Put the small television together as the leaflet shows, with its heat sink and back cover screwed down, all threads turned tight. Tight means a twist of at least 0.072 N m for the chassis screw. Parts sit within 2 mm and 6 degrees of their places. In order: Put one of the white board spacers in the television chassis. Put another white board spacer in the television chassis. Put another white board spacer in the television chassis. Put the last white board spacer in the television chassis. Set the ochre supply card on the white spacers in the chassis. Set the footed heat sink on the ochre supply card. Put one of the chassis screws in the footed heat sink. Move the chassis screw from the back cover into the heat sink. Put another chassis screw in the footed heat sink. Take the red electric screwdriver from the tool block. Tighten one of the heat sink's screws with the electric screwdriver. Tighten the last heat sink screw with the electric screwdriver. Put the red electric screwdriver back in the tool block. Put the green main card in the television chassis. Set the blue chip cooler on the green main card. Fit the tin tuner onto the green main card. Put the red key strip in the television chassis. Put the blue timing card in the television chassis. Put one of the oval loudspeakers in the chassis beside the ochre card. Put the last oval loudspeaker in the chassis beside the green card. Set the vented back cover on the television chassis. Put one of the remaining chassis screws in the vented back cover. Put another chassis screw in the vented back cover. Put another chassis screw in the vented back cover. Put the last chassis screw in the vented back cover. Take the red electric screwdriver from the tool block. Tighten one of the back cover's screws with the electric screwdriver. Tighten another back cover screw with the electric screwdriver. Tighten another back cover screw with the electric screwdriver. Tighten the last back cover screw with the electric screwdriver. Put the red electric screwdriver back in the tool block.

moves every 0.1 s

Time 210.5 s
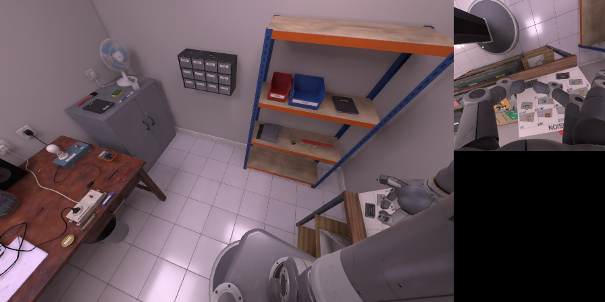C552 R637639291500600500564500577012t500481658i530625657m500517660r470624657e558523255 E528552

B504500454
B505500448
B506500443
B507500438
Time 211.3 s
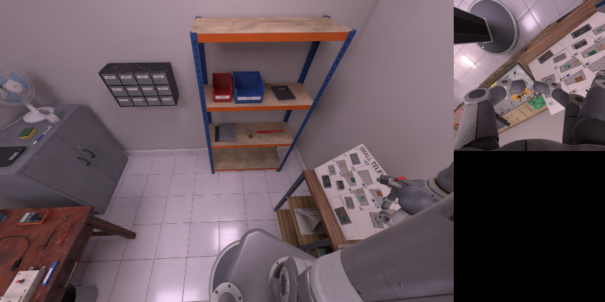C552 R638639291500600500564500577012t500481658i530625657m500517660r470624657e558523255 E528552

B508500421
R500500499500501500500 B509500419
R500500500 B509500418
B509500416
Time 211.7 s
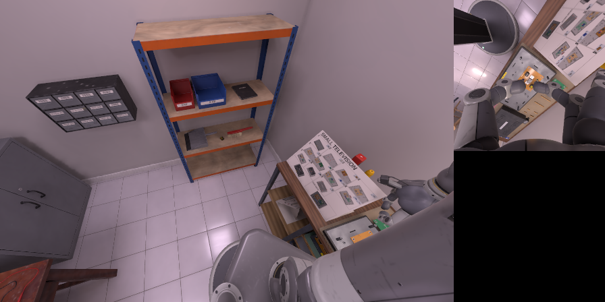C552 R638639291500600500564500576012t500481658i530625657m500517660r470624657e558523255 E528552

B508500416
B508500417
B509499419
B509500420
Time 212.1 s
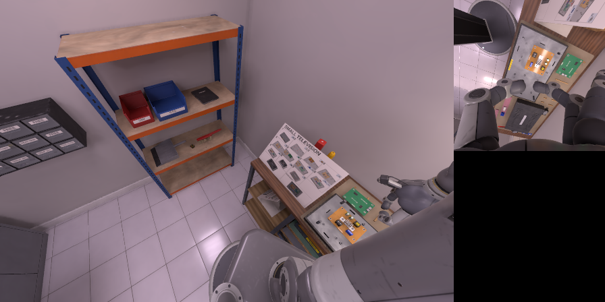C552 R638639291500600500564500576012t500481658i530625657m500517660r470624657e558523256 E528552

B508500422
B508500425
B508500429
B507500433
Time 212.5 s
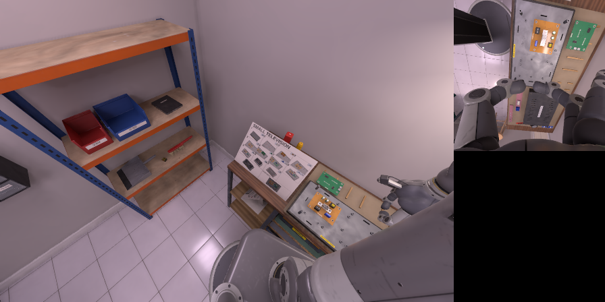C552 R638639291500600500564500576012t500481658i530625657m500517660r470624657e558523256 E528552

B507500438
B507500443
B506500449
B505500455
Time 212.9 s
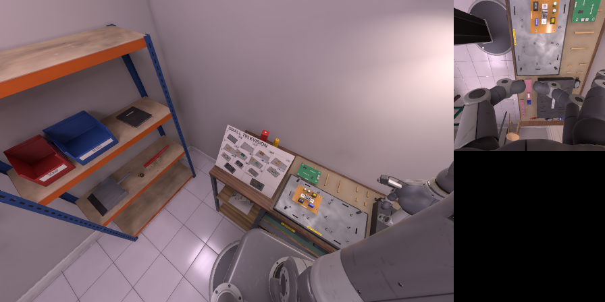C552 R638639291500600500564500576012t500481658i530625657m500517660r470624657e558523255 E528552

R499500500 B504500461
B503500468
R500500501500499500500 B503500475
B502500482
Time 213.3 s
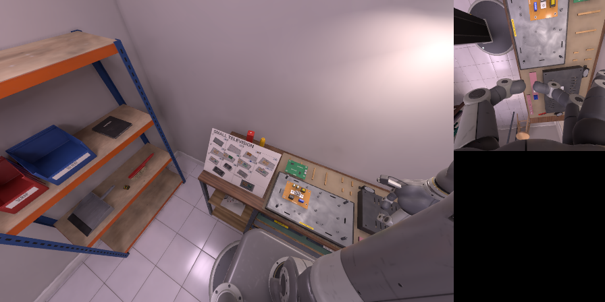C552 R637639291500600500564500577012t500481658i530625657m500517660r470624657e558523256 E528552

B502500488
R499500500
hold
hold
